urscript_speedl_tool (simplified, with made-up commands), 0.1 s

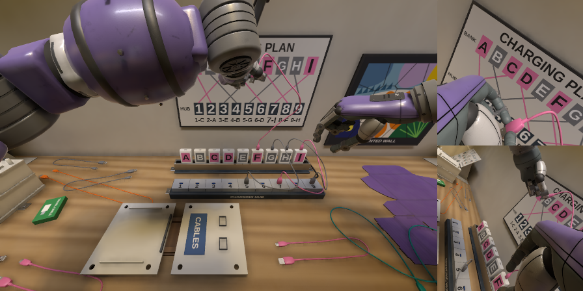R 245 185 301, -19 94 29, -77 -32 55, 13, tips 15 27 124, 15 66 126, 6 44 75, -10 40 66. L 92 73 427, 72 45 53, 63 -8 -78, 4, tips 17 -33 107, 19 -59 107, 7 -45 63, -10 -43 56. Base. Head 0 33. Camera 441, 0 54 84, 100 0 0

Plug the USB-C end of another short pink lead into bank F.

right: speedl(in_tool([0.016, 0.009, -0.023, -0.24, 0.38, -0.23]), a=5)
right: rq_move(221)
right: set_thumb([0.000, 0.000, 0.000])
right: set_index([0.000, 0.000, 0.000])
right: set_middle([0.000, 0.000, 0.000])
right: set_ring([0.000, 0.000, 0.000])
left: speedl(in_tool([-0.184, 0.118, 0.082, -0.95, -0.21, 0.02]), a=5)
left: rq_move(255)
left: set_thumb([0.000, 0.000, 0.000])
left: set_index([0.000, 0.000, 0.000])
left: set_middle([0.000, 0.000, 0.000])
left: set_ring([0.000, 0.000, 0.000])
set_base([0.000, 0.000, 0.00])
set_head([0.00, 0.00])
